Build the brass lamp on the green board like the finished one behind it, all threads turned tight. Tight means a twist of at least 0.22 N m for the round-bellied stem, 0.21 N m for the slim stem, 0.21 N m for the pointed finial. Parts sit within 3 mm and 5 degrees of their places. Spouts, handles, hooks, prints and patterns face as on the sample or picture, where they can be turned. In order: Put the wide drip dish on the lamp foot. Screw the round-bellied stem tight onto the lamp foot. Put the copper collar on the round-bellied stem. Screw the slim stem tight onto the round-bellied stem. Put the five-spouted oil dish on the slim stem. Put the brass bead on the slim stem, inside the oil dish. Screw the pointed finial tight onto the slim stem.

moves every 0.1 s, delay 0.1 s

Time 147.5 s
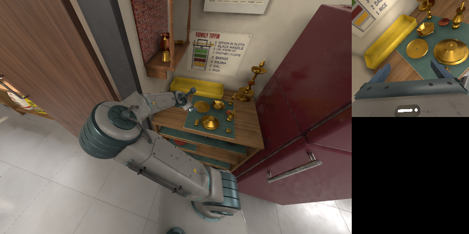C549 R523629396543564564555537425110e468549286

R490517526516510522500e524488530
R494512523516512520500e525489528
R500508519515515518500e525489525
R506505513513518517500e526489522
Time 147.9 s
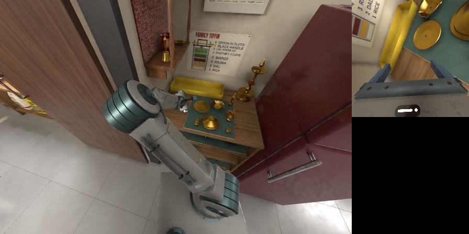C549 R520637407535560572527567431110e477545299

R510503508512519515500e525490520
R512502503510520513500e524491517
R514503498508520512500e523492515
R514504494506520511500e521493512
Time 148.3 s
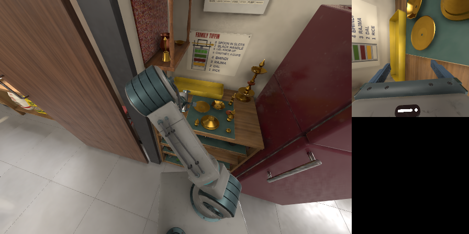C549 R524639409543556571492580441110e487541308

R513503492504519509500e520494510
R511504489503518508500e518495508
R510504488502516507500e516495507
R507504488500514506500e514495505
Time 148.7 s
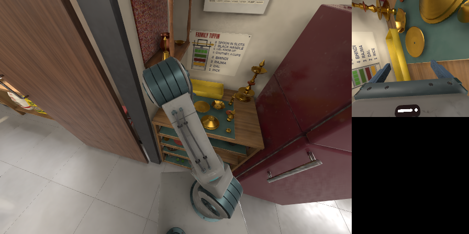C549 R530640405554558561466581452110e496539312

R505503489499512506500e512496504
R504502490499510505500e509497502
R503502492500507503500e507498502
R501502495500504501500
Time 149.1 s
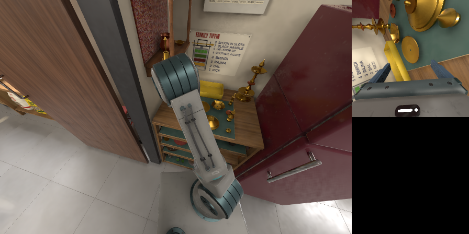C549 R532642401559563550452577459110e501537314

R501501498499502501500
R500500499
R500500500500500500500
R500500500
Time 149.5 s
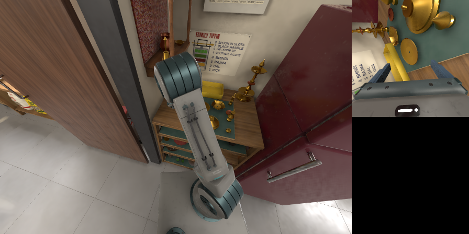C549 R532642400559564548450577459110e502537314

hold
R501501500500500500487
R502503501
R503508502500500500465
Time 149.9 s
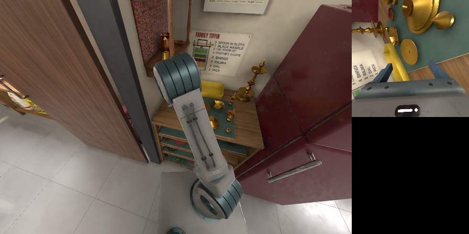C549 R532642400559564549450577460097e502537314

R505512504
R506514504499500499462
R506515504
R505513504500500500483
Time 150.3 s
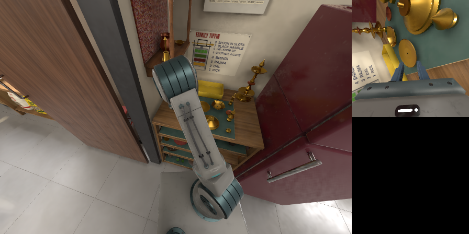C549 R534647401560564548451577459029e500540318

R503509503
R502505501
R501502500
hold
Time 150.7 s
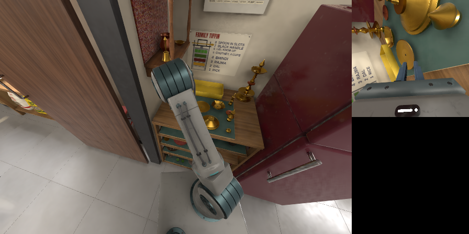C549 R536651402560564548451577459017e499543321

hold
R501503501
R503507503
R506512505
R508515506
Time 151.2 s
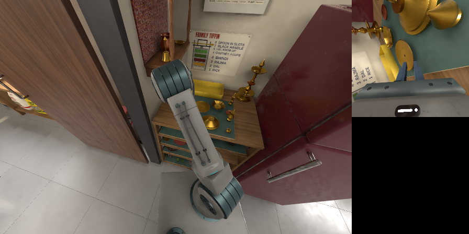C549 R536653403560564548451577459017e498544322

R509514506
R508511506
R507507505
R506502505
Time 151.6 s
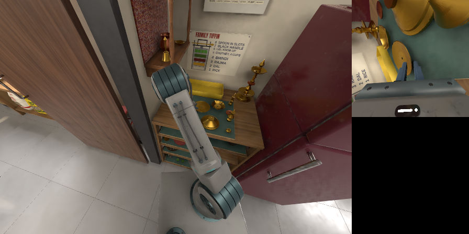C549 R540659406560564548451577459017e497549327

R505501504e498503502
R503501503
hold
hold
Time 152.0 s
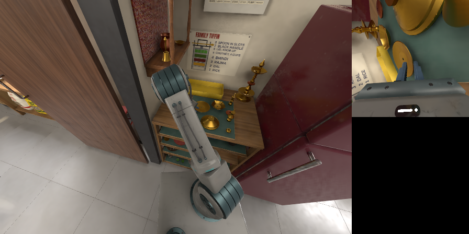C549 R541659407560564548451577459017e497550328

hold
R501501501500500499483
hold
R501500501500500500500
hold
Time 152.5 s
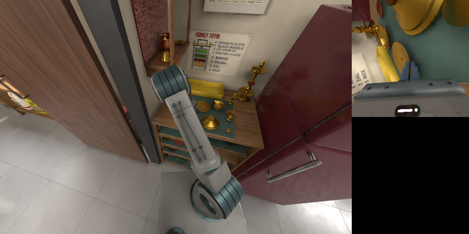C549 R541659407561563548451577459003e497550328

hold
R500499500
hold
hold
hold
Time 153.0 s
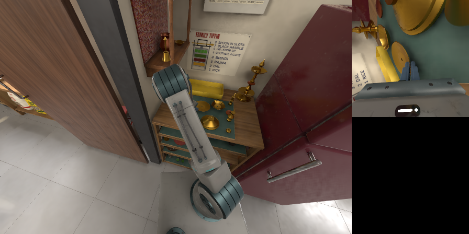C549 R541659407560564548451577459003e497550328

hold
R499498500
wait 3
R500497500
R499494500500499500500
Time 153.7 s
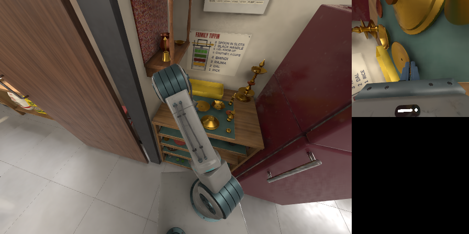C549 R541659407560564548451577459003e497550328

R499490499499497500500
R498487498498495500500
R499485496497493501500
R500483495496491502500
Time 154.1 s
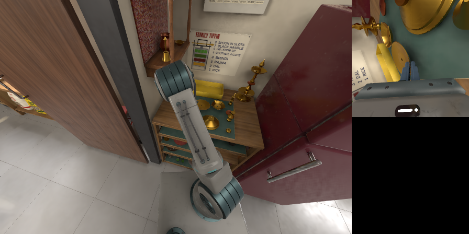C549 R541655407556566549452575454003e500546326

R503482492495488503500
R505483490495486503500
R507485488495485503500
R508487488496486502500
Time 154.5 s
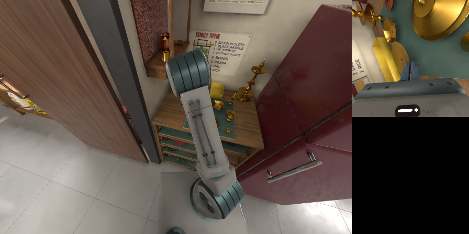C549 R542648403543573553459568439003e508537319

R509489488497487502500
R508491488497488502500
R508493488498489502500
R507493489499490502500
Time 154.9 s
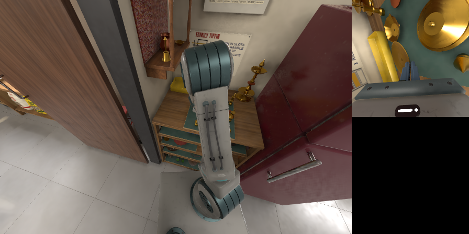C549 R546644398529578556469563428003e517530312

R507493490499490502500
R507493490499489501500
R507493491500489501500
R507494491500490501500
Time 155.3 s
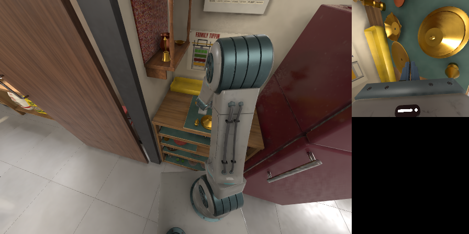C549 R549642393518580557480560423003e530525307

R507495491500491501500
R506495491500491501500
R506495492501492502500
R507495492501492502500
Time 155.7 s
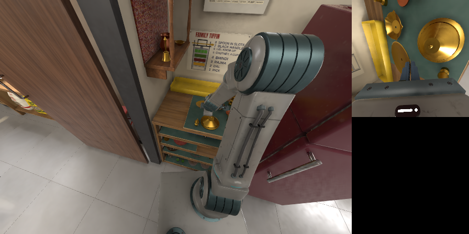C549 R551640390507581559489559420003e543523302

R507496492501492501500
R506496492502492501500
R505496492502492501500
R507495492502492501500
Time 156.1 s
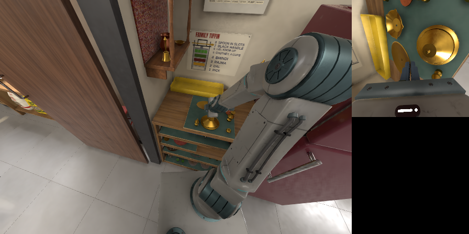C549 R554639386498580560497560420003e556523297

R507496491502491501500
R508496490503490502500
R509495489504489502500
R510495488504488502500
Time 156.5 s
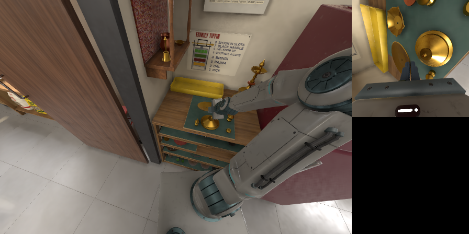C549 R557637382487578561508562422003e570525289

R511495486504487502500
R512495485506486502500
R513497484507485502500
R513498484508484502500
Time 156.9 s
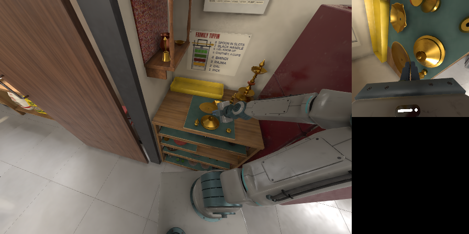C549 R561635376473573562521568430003e591533277

R513501485509485502500
R512504485509486503500
R509507487508488502500e535549473
R507508490507490502500e525541480
